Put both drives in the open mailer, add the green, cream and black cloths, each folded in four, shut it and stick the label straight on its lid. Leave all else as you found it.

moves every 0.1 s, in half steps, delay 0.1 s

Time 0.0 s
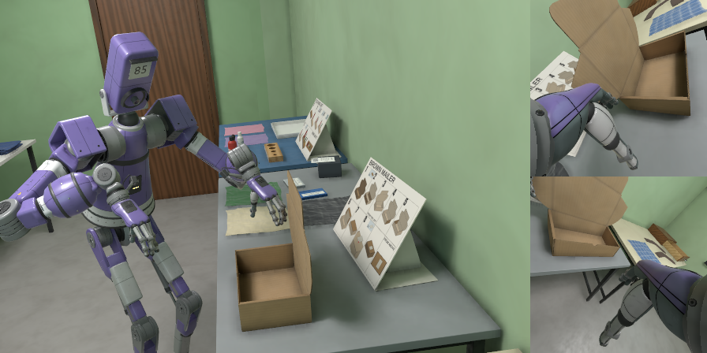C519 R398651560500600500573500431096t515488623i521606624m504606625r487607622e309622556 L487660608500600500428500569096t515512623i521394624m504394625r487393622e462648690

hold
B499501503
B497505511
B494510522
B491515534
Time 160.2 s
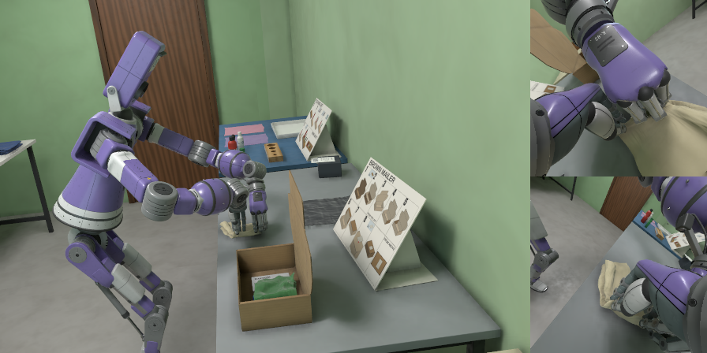C519 R458689649500600502492498600000t515539624i523550625m505550626r488547622e411625576 L477689649500600499492501600000t516461624i522449626m504449625r488453622e424633723

hold
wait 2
Lt503474488i497518491m500507496r499498500
Lt501489495i499502499m500497499r499490501
Lt500506500i499489500m500489500r500485500
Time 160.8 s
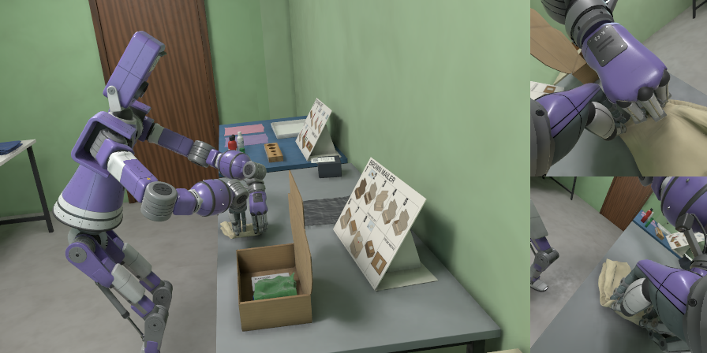C519 R458689649500600501492499600000t515539624i523549625m505550626r488547622e411625576 L477690649500600499492501600000t516461624i522449626m504449625r488453622e424633722

Lt500513501i499485500m501484501r500485500
Lt499517502i499484499m501485501r501491499
R500502500 L500498500t499511501i500490499m500492500r500492499
Lt500504500i500497499
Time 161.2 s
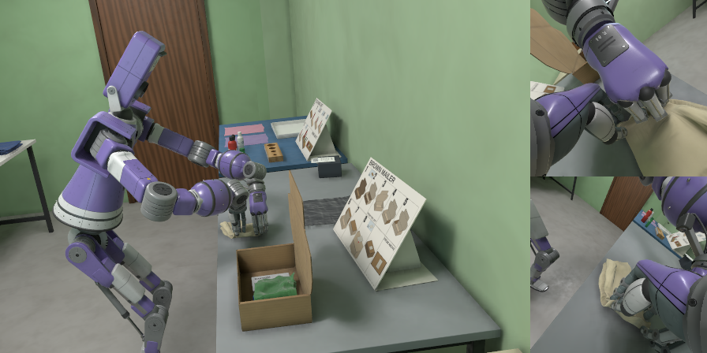C519 R458690649500600501492499600000t515539624i523550625m505550626r488547622e411625576 L477690649500600499492501600020t515470624i521436626m504435625r488437622e424633722

Lr500496500
Li500501500
L502500499
hold
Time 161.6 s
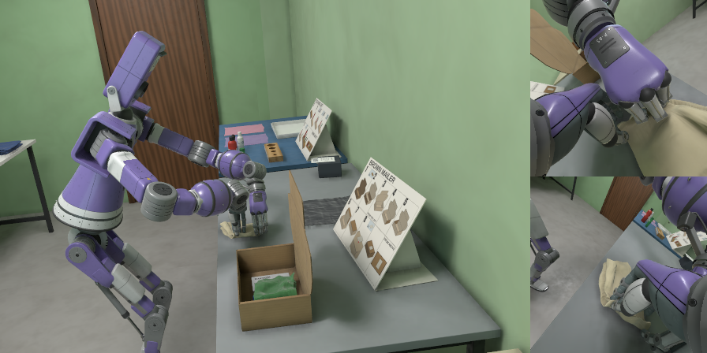C519 R458690649500600501492499600000t515539624i523550625m505550626r488547622e411625576 L477689649500600499492501600027t515474624i521433625m504432625r488432621e424633722

L502498499
hold
L500498500
L500498500
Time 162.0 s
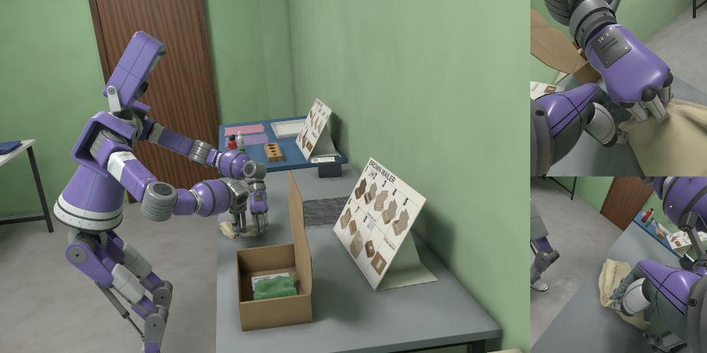C519 R458690649500600501492499600000t515539624i523550625m505550626r488547622e411625576 L478689649500600499492501600027t515474624i521433625m504432625r488432621e424632722

hold
hold
hold
L503490501
L505480502
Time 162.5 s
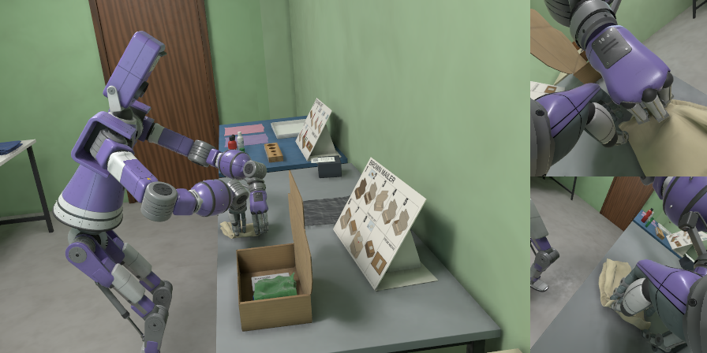C519 R458690649500600501492499600000t515539624i523550625m505550626r488547622e411625576 L478688649500600499492501600027t515474624i521433625m504432625r488432621e424632722

L509468505
L507464510
L501460522
L494462536e506488548
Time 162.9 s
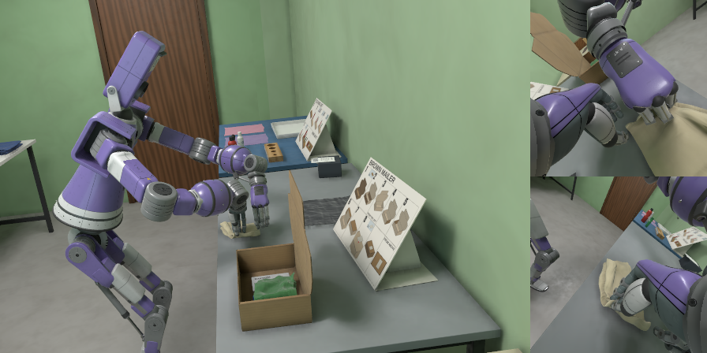C519 R458690649500600501492499600000t515539624i523550625m505550626r488547622e411625576 L479681651501600499492501600027t515474624i521433625m504432625r488432621e425630725

L491468552e502492563
L489472562
L485478568
L482484567
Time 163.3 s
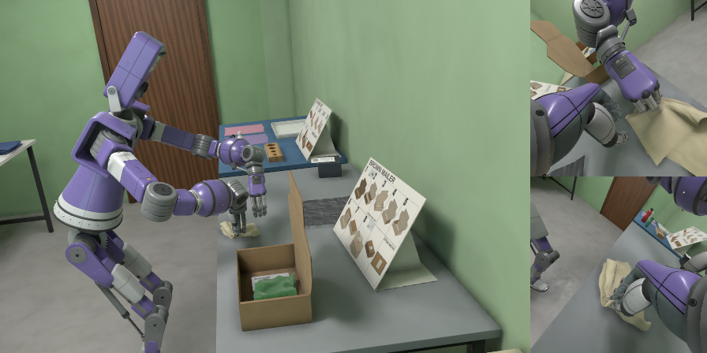C519 R458690649500600501492499600000t515539624i523550625m505550626r488547622e411626576 L477675663501600499492501600027t515474624i521433625m504432625r488432621e425629739

L479492565501496502500
L475496557501490502500
L468500552500486500500
L462500548500484500500
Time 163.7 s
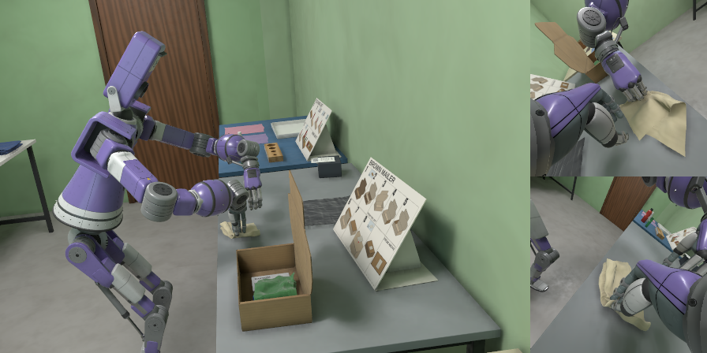C519 R458690649500600501492499600000t515539624i523550625m505550626r488547622e411626576 L473674674501600499487501599027t515474624i521433625m504432625r488432621e421630749

L458502543501484502500
L461500535499486503500
L468500526498490501500
L478500519500494500500
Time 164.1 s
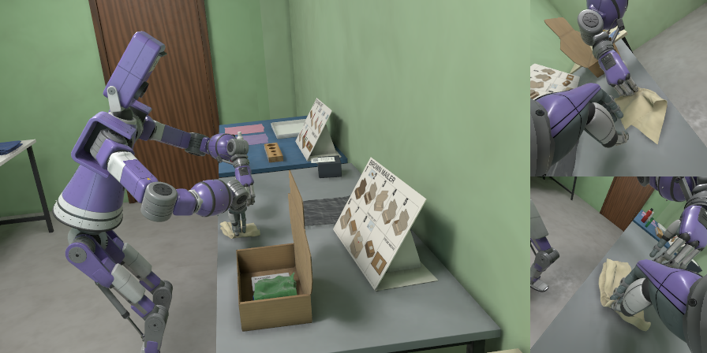C519 R458690649500600501492499600000t515539624i523550625m505550626r488547622e411626576 L464674683500600499477501597027t515474624i521433625m504432625r488432621e414632762

L489500509
hold
hold
L499500498500494500500t500504500i500496500m500496500r500496500e500494504
L495500498500490500500t500506500i500493500m500493500r500493500
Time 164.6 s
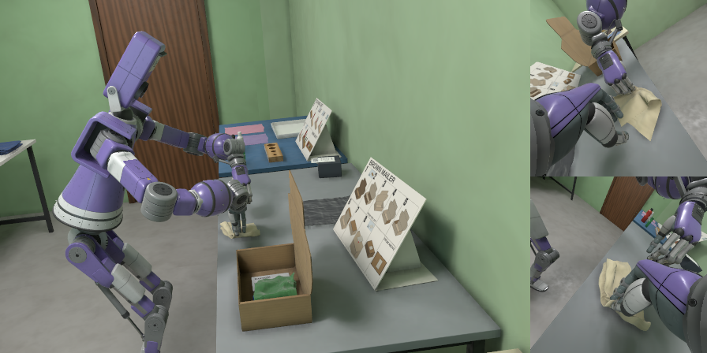C519 R458690649500600501492499600000t515539624i523550625m505550626r488547622e411625576 L462674684500600499475501597027t515474624i521433625m504432625r488432621e411632765

L489500496500484500500t500506500
L486502493498478501500
L483502492497472499500
L482502490499470498500
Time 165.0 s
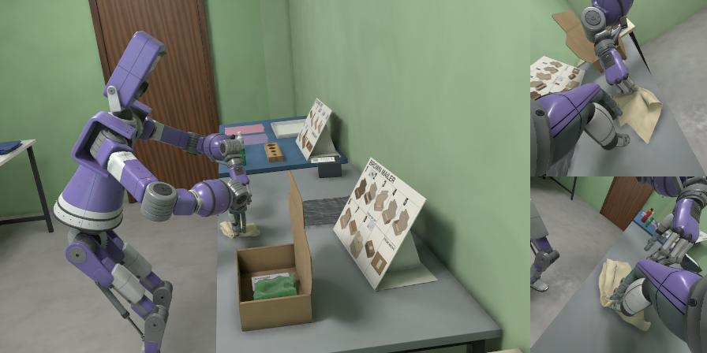C519 R458690649500600501492499600000t515539624i523550625m505550626r488547622e411625576 L460674683501600498462502592039t515480624i521426625m504425625r488425622e409633767

L482500489499468498500
L481502487499468498500
L482502489497468499500
L481504487497466499500
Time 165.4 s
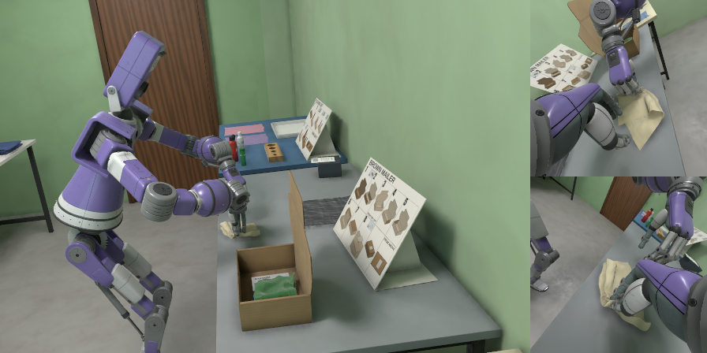C519 R458690649500600501492499600000t515539624i523550625m505550626r488547622e411625576 L456674681502600498442503582040t515480624i521426625m504425625r488425621e406637767

L483502488497466499500
L483502486499466498500
L485504487500468500500
L484504485500468500500
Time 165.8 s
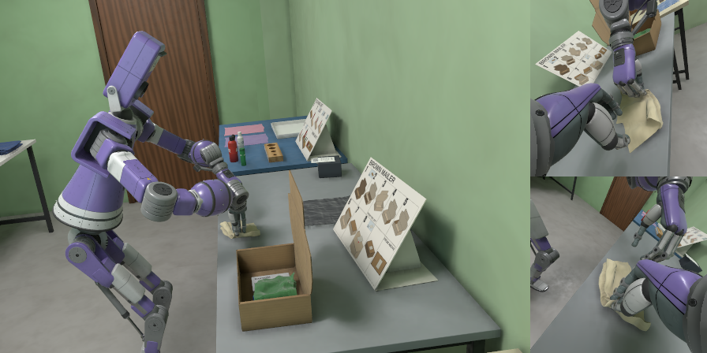C519 R458690649500600501492499600000t515539624i523550625m505550626r488547622e411625576 L453675679504600497427505568040t515480624i521426625m504425625r488425621e404641765

L486504484500468500500
L484504483500466500500
L485504481500468500500e503522463
L485504481500468500500
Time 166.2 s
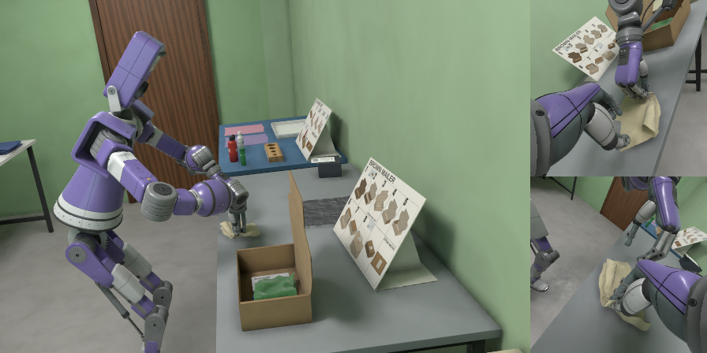C519 R458690649500600501492499600000t515539624i523550625m505550626r488547622e411625576 L450675676504600497413505549040t515480624i521426625m504425625r488425621e403647758

L486504480500468500500
L486506480501468502500
L488510479501466502500
L489512481503466501500
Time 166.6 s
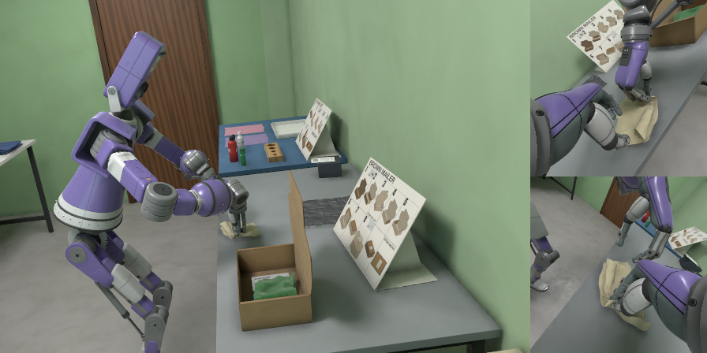C519 R458690649500600501492499600000t515539624i523550625m505550626r488547622e411626576 L447676672504600498404505527040t515480624i521426625m504425625r488425621e403652750

L490514483503468501500
L492518486501470502500
L493530490500480500500
L495542494500490500500
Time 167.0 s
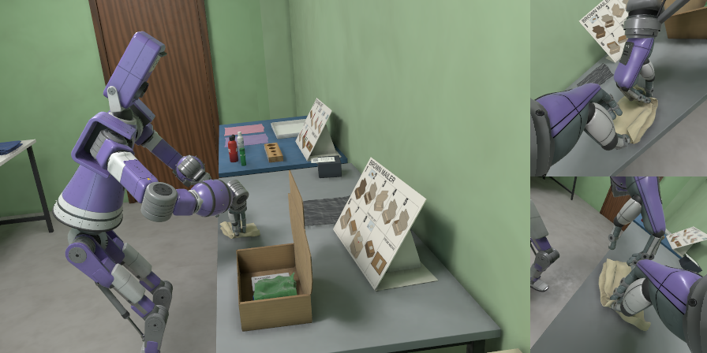C519 R458690649500600501492499600000t515539624i523550625m505550626r488547622e411626576 L445679668503600500400503505040t515480624i521426625m504425625r488425621e401656740

L498544496e490506502
L498538496
L502520499
L500508500
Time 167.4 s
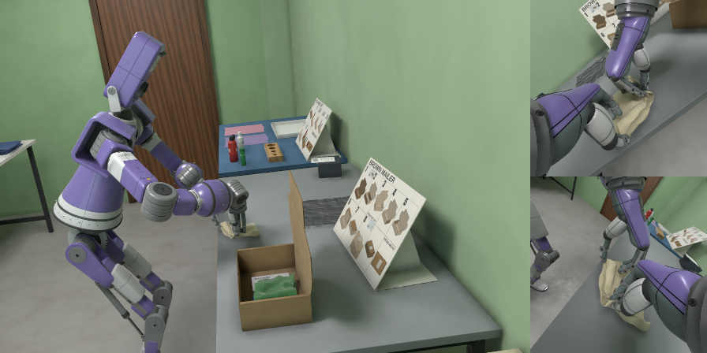C519 R458690649500600501492499600000t515539624i523550625m505550626r488547622e411626576 L445688667503600500400503500040t515480624i521426625m504425625r488425621e399658739

hold
hold
L499500498t500495500i500504500m500504500r500505500
L500500496
L499502494t500495500m500504500r500505500
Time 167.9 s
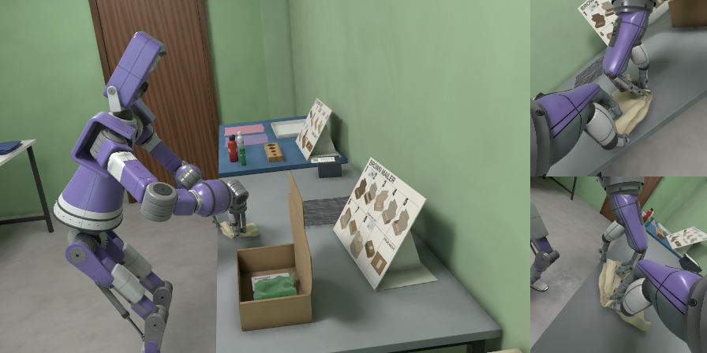C519 R458690649500600501492499600000t515539624i523550625m505550626r488547622e411626576 L445688667503600500400503500036t515479624i521428625m504427625r488427622e399658739

L500502496t500496500i500504500m500504500r500505500
L501500497t500497500m500504500r500505500
Lt500497500i500503500m500504500r500505500
Lt500497500i500503500m500504500r500505500
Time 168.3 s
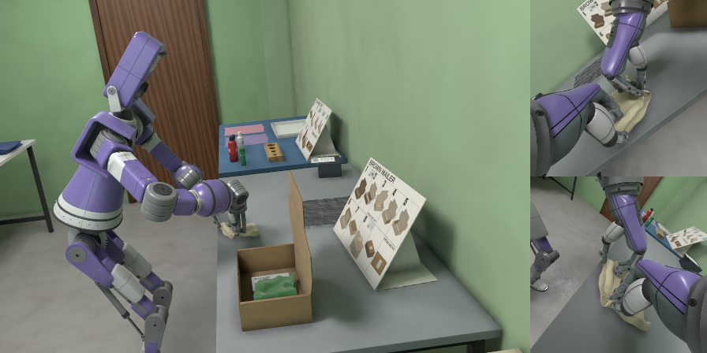C519 R458690649500600501492499600000t515539624i523550625m505550626r488547622e411626576 L445688666503600500400503500026t515473624i521432625m504433625r488434622e399658738

Lt500497500i500503500m500504500r500505500
Lt500496500i500503500m500504500r500505500
Lt500496500i500503500m500504500r500505500
Lt500496500i500504500m500504500r500505500
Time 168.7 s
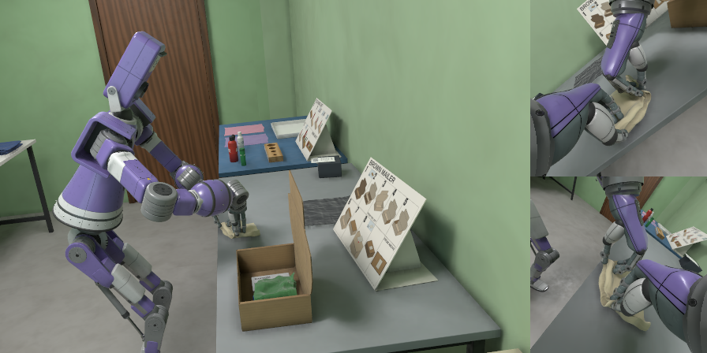C519 R458690649500600501492499600000t515539624i523550625m505550626r488547622e411626576 L445688666503600500400503500019t515470624i521435625m504437625r488439622e399658738

Lt500496500m500504500r500505500
Lt500496500i500504500m500504500r500505500
Lt500496500i500504500m500504500r500505500
Lt499496500i500504500m500504500r500505500
